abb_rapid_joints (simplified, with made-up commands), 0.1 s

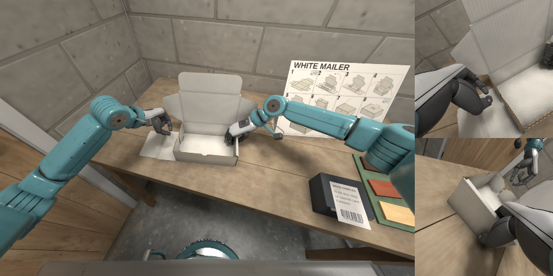R joints 77 36 -85 80 103 -53 -60, 531 -119 19, 8 0 -100, -1 100 0, 2, tips 13 40 123, 17 58 125, 3 57 124. L joints 42 37 -34 112 43 -74 43, 530 148 94, -3 -33 -94, -99 13 -1, 0, tips 17 -37 120, 18 -58 121, 6 -44 64. Torso joints 273. Base. Head 0 52. Camera 157 0 521, 62 0 -78, 0 -100 0
T_ROB_R: MoveAbsJ [76.7,35.9,-84.7,79.6,103.1,-52.7,-60.4], v10, fine, tool0;
T_ROB_R: g_MoveTo 2.5;
T_ROB_R: Set_thumb [13.5,40.0,123.1];
T_ROB_R: Set_index [17.4,58.2,124.6];
T_ROB_R: Set_middle [2.6,56.8,124.2];
T_ROB_L: MoveAbsJ [42.2,36.7,-34.3,111.9,42.9,-73.5,43.1], v10, fine, tool0;
T_ROB_L: g_MoveTo 0.0;
T_ROB_L: Set_thumb [17.2,-36.8,120.1];
T_ROB_L: Set_index [17.7,-57.8,121.3];
T_ROB_L: Set_middle [6.3,-44.4,63.5];
Set_torso [272.7];
Set_base [0.0,0.0,0.0];
Set_head [0.0,51.5];

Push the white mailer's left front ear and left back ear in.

T_ROB_R: MoveAbsJ [76.7,35.8,-84.7,79.5,103.1,-52.7,-60.4], v10, fine, tool0;
T_ROB_R: g_MoveTo 0.0;
T_ROB_R: Set_thumb [16.5,74.0,104.1];
T_ROB_R: Set_index [20.0,35.9,114.2];
T_ROB_R: Set_middle [4.7,43.4,117.0];
T_ROB_L: MoveAbsJ [43.0,40.9,-32.7,111.6,50.7,-71.3,33.8], v200, fine, tool0;
T_ROB_L: g_MoveTo 35.0;
T_ROB_L: Set_thumb [15.7,-15.0,122.8];
T_ROB_L: Set_index [15.5,-78.8,123.2];
T_ROB_L: Set_middle [6.3,-43.7,72.9];
Set_base [-0.1,0.1,0.0];
Set_head [0.1,51.5];
